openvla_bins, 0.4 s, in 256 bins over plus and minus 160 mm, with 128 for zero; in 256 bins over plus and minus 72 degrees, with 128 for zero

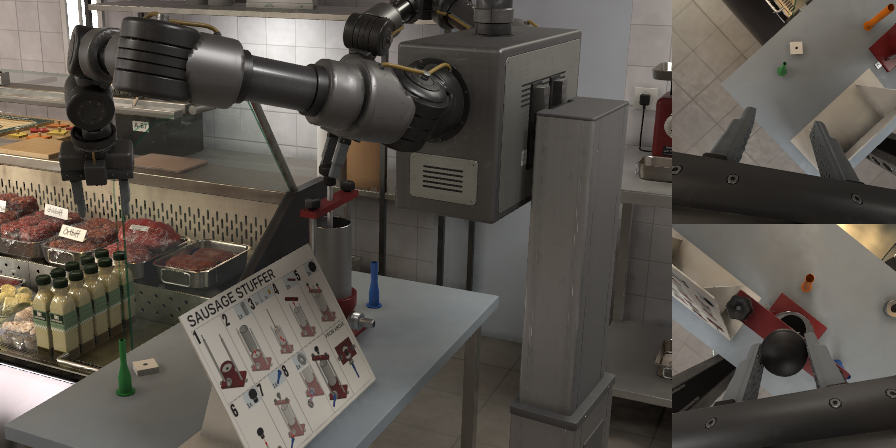R -13 -114 1944, -29 94 16, -39 -27 88, 44. L -385 -27 1553, -5 78 63, 99 -4 13, 60. Base. Camera 842, 0 -96 -29

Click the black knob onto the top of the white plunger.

128 130 129 128 128 128 80 128 128 128 128 128 128 138 128 128 128
